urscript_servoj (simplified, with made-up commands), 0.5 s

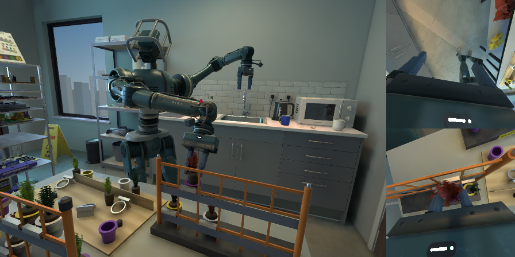R joints 84 17 -94 46 57 -88 101, 658 -276 222, 19 -51 -84, -93 -36 1, 34. L joints -21 125 33 89 122 -98 18, 419 405 485, 0 0 -100, 0 -100 0, 110. Torso joints 480. Base. Camera 1038 -670 482, -68 70 -22, 71 70 3
right: servoj([1.4583, 0.2938, -1.6323, 0.8037, 0.9938, -1.5354, 1.7648])
right: rq_move(177)
left: servoj([-0.3636, 2.1774, 0.5787, 1.5539, 2.1352, -1.7021, 0.3064])
left: rq_move(0)
set_torso([0.480])
set_base([0.000, 0.000, 0.0000])

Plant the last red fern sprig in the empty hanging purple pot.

right: servoj([1.4241, 0.2813, -1.6328, 0.7747, 0.9769, -1.5012, 1.7697])
right: rq_move(183)
set_base([0.000, 0.000, 0.0001])
